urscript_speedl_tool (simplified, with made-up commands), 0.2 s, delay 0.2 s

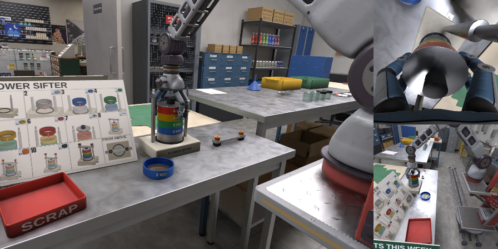R -51 232 892, 0 100 0, -89 0 45, 88, tips 19 -53 148, 18 51 147, -18 50 147, -18 -53 146. Base. Camera 382, 2 29 96, 100 -6 0

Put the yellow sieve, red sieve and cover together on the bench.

speedl(in_tool([0.003, -0.011, -0.074, 0.00, 0.00, 0.00]), a=5)
rq_move(108)
set_thumb([0.000, 0.000, 0.000])
set_index([0.000, 0.000, 0.000])
set_middle([0.000, 0.000, 0.000])
set_ring([0.000, 0.000, 0.000])
set_base([0.000, 0.000, 0.00])
